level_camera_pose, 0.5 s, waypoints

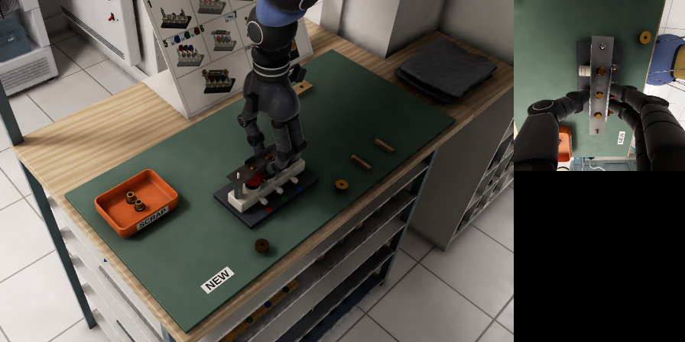R 46 674 695, 3 100 -3, 68 -5 -73, 26, tips 0 -25 176, 15 24 178, -15 24 178. Base. Camera 785, 3 72 69, 100 -4 0
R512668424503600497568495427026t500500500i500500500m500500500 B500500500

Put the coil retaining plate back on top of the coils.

R512668424503600497568495427029t500498500i500502500m500502500
